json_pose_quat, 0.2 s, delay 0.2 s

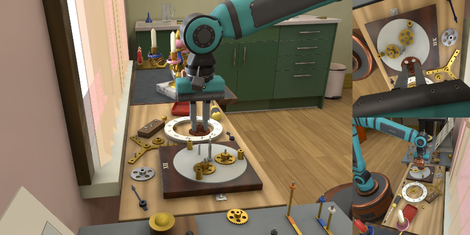R 669 237 109, 0 0 -100, 93 36 0, 17. Camera 548 897 417, 24 -89 -39, -97 -25 -3
{"arm": {"position": [0.669, 0.237, 0.109], "rotation": [0.001, 0.567, 0.824, -0.001], "gripper": 0.017}}

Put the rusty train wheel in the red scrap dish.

{"arm": {"position": [0.694, 0.167, 0.127], "rotation": [0.001, 0.621, 0.784, -0.001], "gripper": 0.000}}
